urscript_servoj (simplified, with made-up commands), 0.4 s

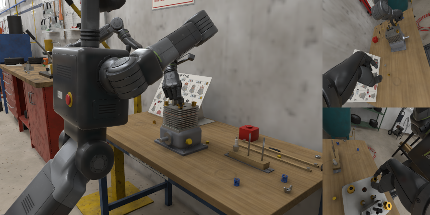R joints 121 0 -116 90 -52 106 36, 379 -51 973, 18 -18 -97, -69 -72 1, 7, tips 14 30 125, 16 61 126, 7 44 66, -9 41 59, -21 40 53. L joints 111 77 -77 96 120 -89 -33, 412 364 1112, 0 0 -100, -50 87 0, 14, tips 16 -27 124, 15 -68 125, 6 -44 74, -10 -41 66, -22 -39 60. Torso joints 250. Base. Camera -352 -892 1233, 58 78 -24, 80 -60 -1
right: servoj([2.1144, 0.0025, -2.0207, 1.5765, -0.9108, 1.8443, 0.6291])
right: rq_move(236)
right: set_thumb([0.014, 0.030, 0.125])
right: set_index([0.016, 0.061, 0.126])
right: set_middle([0.007, 0.044, 0.066])
right: set_ring([-0.009, 0.041, 0.059])
right: set_little([-0.021, 0.040, 0.053])
left: servoj([1.9427, 1.3425, -1.3361, 1.6755, 2.0895, -1.5515, -0.5775])
left: rq_move(218)
left: set_thumb([0.016, -0.027, 0.124])
left: set_index([0.015, -0.068, 0.125])
left: set_middle([0.006, -0.044, 0.074])
left: set_ring([-0.010, -0.041, 0.066])
left: set_little([-0.022, -0.039, 0.060])
set_torso([0.250])
set_base([0.000, 0.000, 0.0000])

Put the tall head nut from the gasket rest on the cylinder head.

right: servoj([2.1876, 0.0645, -1.9572, 1.9401, -1.3087, 1.7585, 0.1647])
right: rq_move(216)
right: set_thumb([0.014, 0.026, 0.125])
right: set_index([0.015, 0.067, 0.126])
right: set_ring([-0.010, 0.041, 0.059])
right: set_little([-0.021, 0.040, 0.054])
left: servoj([1.9419, 1.3414, -1.3368, 1.6761, 2.0887, -1.5501, -0.5768])
left: rq_move(219)
left: set_thumb([0.016, -0.026, 0.124])
left: set_middle([0.006, -0.043, 0.073])
left: set_ring([-0.010, -0.041, 0.065])
left: set_little([-0.021, -0.039, 0.060])
set_base([0.000, 0.000, 0.0004])
